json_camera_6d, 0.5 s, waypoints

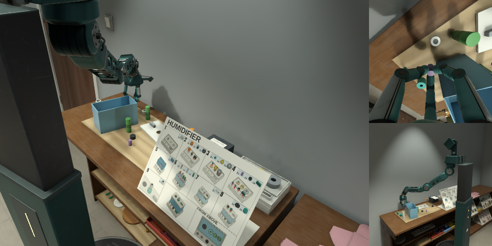R -278 -127 1439, -10 87 48, -27 44 -85, 10, tips 0 -13 152, 12 7 152, -12 7 152. Base. Camera 752, 5 -85 -52
{"arm": {"position": [-0.278, -0.127, 1.439], "rotation": [0.958, 0.215, -0.192, -0.271, 0.443, -0.855], "gripper": 0.010, "thumb": [0.000, -0.013, 0.152], "index": [0.012, 0.007, 0.152], "middle": [-0.012, 0.007, 0.152]}, "base": [0.000, 0.000, 0.000]}

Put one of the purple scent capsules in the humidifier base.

{"arm": {"position": [-0.271, -0.178, 1.404], "rotation": [0.955, 0.219, -0.199, -0.279, 0.440, -0.853], "gripper": 0.000, "thumb": [0.000, 0.002, 0.145], "index": [-0.006, -0.004, 0.141], "middle": [0.006, -0.003, 0.141]}, "base": [0.000, 0.000, 0.000]}
